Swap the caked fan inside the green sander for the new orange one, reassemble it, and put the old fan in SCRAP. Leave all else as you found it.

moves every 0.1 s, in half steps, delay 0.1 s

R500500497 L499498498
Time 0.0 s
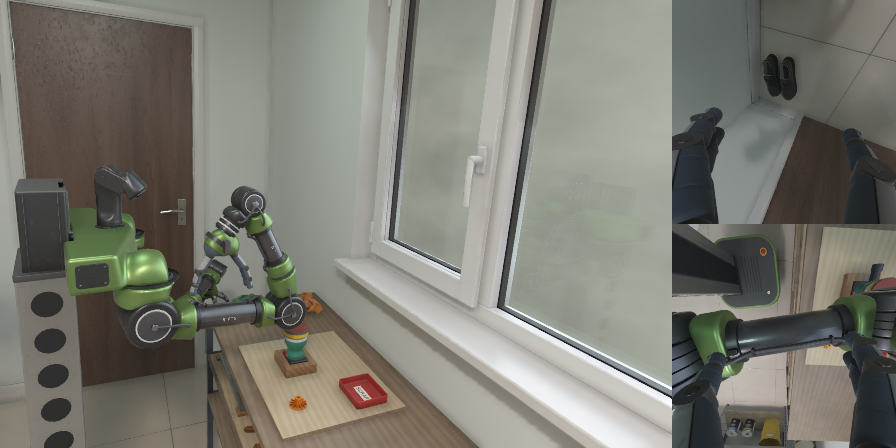C513 R432607518500600500584500555126t500425646i512574647m488574647e471632544 L365723742509588547418533454126t500575645i512426647m488426647e351689643

R500498497 L499496498
R499492496e500496500 L499490498e501492502
R498486497e500488500 L499482498e501484502
R498476497e500480500 L499474498e501476502
R498468497e500472500 L500466497e500466500
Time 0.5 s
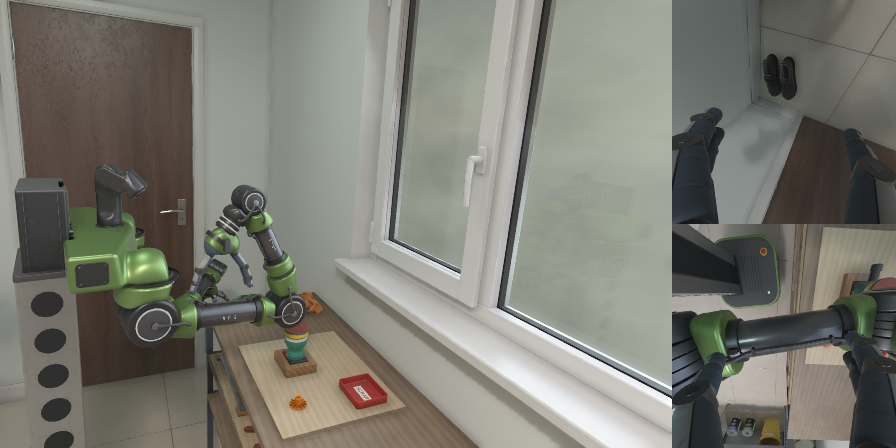C513 R432606518500600500584500555126t500425646i512574647m488574647e471631544 L365722742509588547418533454126t500575645i512426647m488426647e351688643

R500460497e500464500 L500458497e500458500
R500452497e500456500 L500450497e500450500
R500444497e500448500 L499442498e501444502
R499436496e500438500 L499434498e501440502
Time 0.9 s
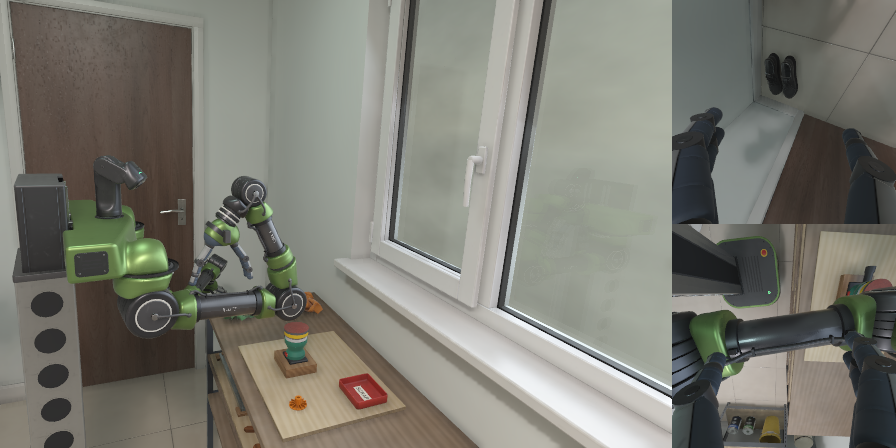C513 R432599518500600500584500555126t500425646i512574647m488574647e470625544 L365715742509588547418533454126t500575645i512426647m488426647e351682643

R499430496e500432500 L499428498e502438503
R499432496e500434500 L499430498e502438503
R499438496e500442500 L500434497e501440502
R499442498e500446500 L500440497e501442502
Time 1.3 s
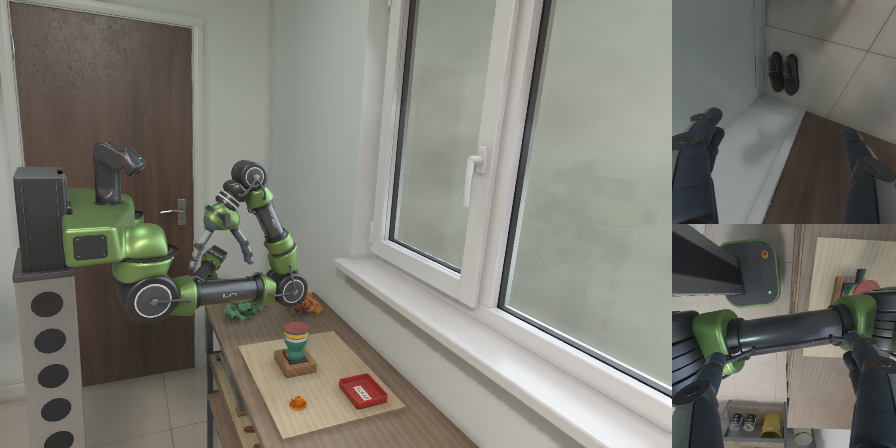C513 R432590518500600500584500555126t500425646i512574647m488574647e471614544 L365706742509588547418533454126t500575645i512426647m488426647e351673643

R499444498e500448500 L500442497e501442502
R499444498e500446500 L499440498e501442502
R499446496e500448500 L499442498e501442502
R499444496e500446500 L499440498e501442502
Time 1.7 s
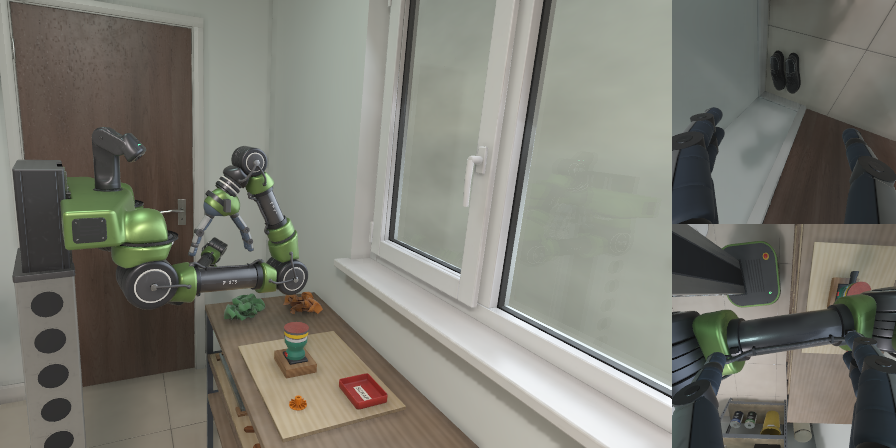C513 R432580518500600500584500555126t500425646i512574647m488574647e471605544 L365696742509588547418533454126t500575645i512426647m488426647e351664643

R499444496e500448500 L500442497e500444500
R499444496e500448500 L500444497e500444500
R500442497e500446500 L500442497e501444502
R500446497e500450500 L499444498e500444500
